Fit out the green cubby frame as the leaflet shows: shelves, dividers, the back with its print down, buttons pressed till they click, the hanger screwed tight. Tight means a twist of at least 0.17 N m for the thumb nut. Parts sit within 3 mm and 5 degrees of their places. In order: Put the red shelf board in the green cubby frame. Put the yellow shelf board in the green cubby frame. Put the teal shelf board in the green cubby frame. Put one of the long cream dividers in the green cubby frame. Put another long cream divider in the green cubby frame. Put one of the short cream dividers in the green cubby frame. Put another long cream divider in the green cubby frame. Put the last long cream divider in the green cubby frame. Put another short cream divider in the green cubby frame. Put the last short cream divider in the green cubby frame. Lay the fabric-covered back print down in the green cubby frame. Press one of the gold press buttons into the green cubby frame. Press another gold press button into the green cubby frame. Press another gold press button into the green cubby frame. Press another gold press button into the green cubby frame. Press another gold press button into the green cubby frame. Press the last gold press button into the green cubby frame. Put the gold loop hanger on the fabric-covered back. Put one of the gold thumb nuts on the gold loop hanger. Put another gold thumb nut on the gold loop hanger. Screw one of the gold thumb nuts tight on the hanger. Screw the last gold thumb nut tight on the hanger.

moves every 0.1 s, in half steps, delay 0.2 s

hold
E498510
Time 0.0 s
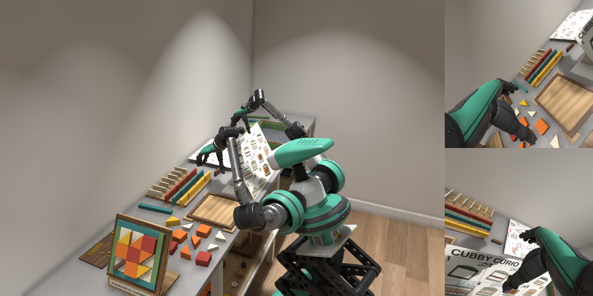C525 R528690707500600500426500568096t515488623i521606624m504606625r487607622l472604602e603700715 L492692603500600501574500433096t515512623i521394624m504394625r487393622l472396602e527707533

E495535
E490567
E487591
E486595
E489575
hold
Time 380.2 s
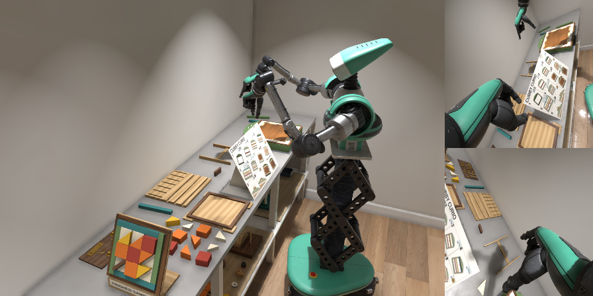C525 R543667774500600500401500489071t515488623i516605624m506544574r490540566l478539560e631664806 L539651651500600500537500407013t515473625i515433626m506457574r490460566l479461559e588665594

B520572500
B520574500
B520575500
B521576500
B521577500
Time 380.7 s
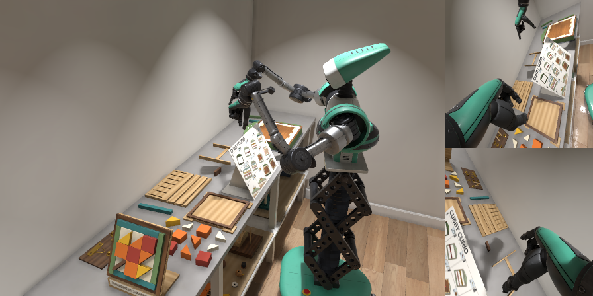C525 R526667741500600500401500490071t515488623i516605624m506544574r490540566l478539560e615664773 L523651618500600500536500407013t515473625i515433626m506457574r490460566l479461559e571665561

B522578500
B522578500
B522579500
B521579500
B521578500
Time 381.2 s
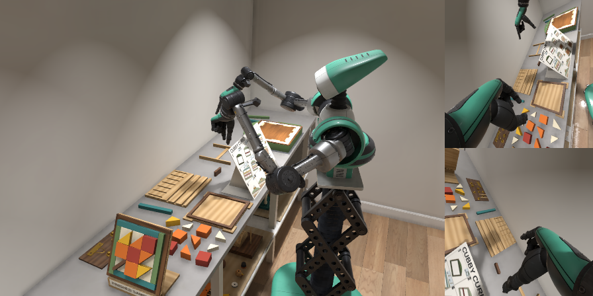C525 R508666704500600500401500490071t515488623i516605624m506544574r490540566l478539560e596664737 L504651582500600500536500407013t515473625i515433626m506457574r490460566l479461559e553665525

B521578500
B521578500
B521576500
B521575500
B521574500
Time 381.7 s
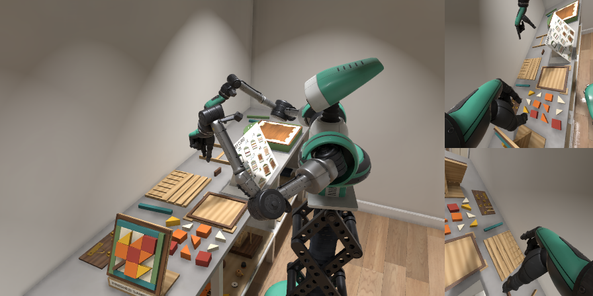C525 R490666667500600500401500490071t515488623i516605624m506544574r490540566l478539560e578664699 L486651545500600500536500407013t515473625i515433626m506457574r490460566l479461559e535665488

B520573499
B519570500
B518568500
B518566500
B518564500
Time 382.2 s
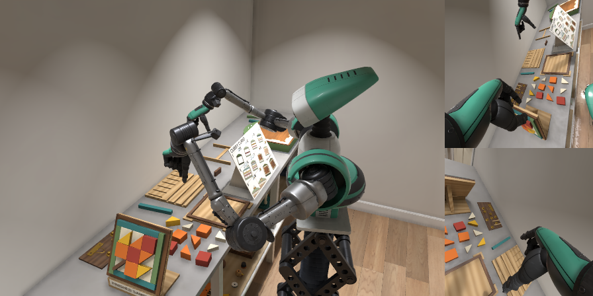C525 R472667633500600500401500490071t515488623i516605624m506544574r490540566l478539560e561664665 L468651510500600500536500407013t515473625i515433626m506457574r490460566l479461559e517665453

B517561500
B516558500
B515556500
B515553500
B514549500
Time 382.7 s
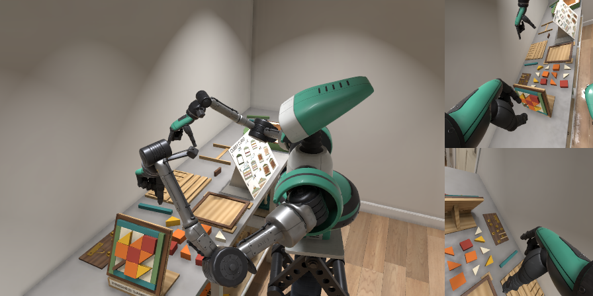C525 R457667603500600500401500490071t515488623i516605624m506544574r490540566l478539560e546664635 L453651480500600500536500407013t515473625i515433626m506457574r490460566l479461559e502665424

B513545500
R501500504 B511542500
B510539500
B509535500
B509531500
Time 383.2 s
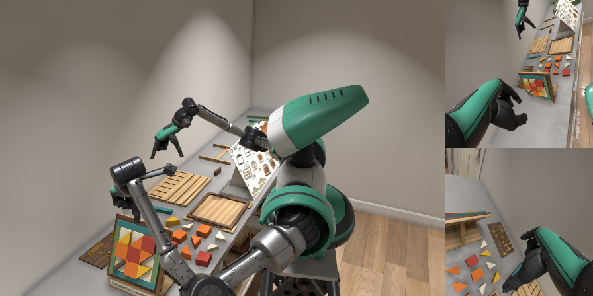C525 R446667580500600500401500490071t515488623i516605624m506544574r490540566l478539560e535664613 L442651458500600500536500407013t515473625i515433626m506457574r490460566l479461559e491665401

B508527500
B506523500
B505518500
B504514500
B503510500
